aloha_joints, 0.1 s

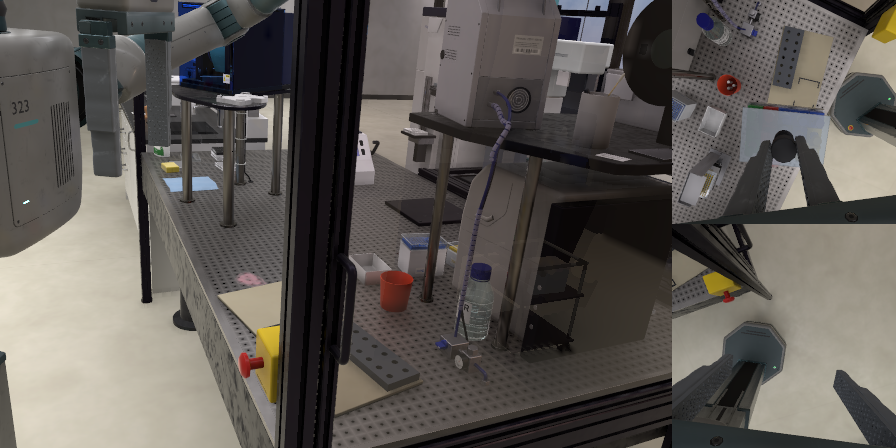R joints 126 50 -81 131 -48 100 -93, 358 -220 1446, 0 0 -100, 0 -100 0, 128. L joints 128 67 -96 98 110 -115 5, 498 473 1457, 1 0 -100, -51 -86 0, 30. Torso joints 927. Base. Camera 603 -815 1597, -4 94 -34, 99 7 7
[2.229, 1.167, -1.675, 1.715, 1.912, -2.014, 0.083, 0.23, 2.198, 0.866, -1.412, 2.284, -0.837, 1.753, -1.620, 1.00, 0.927, 0.000, 0.000, 0.000]

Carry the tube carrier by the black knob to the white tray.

[2.231, 1.166, -1.673, 1.714, 1.914, -2.017, 0.084, 0.00, 2.199, 0.866, -1.412, 2.286, -0.837, 1.753, -1.618, 1.00, 0.927, -0.020, 0.049, 0.040]
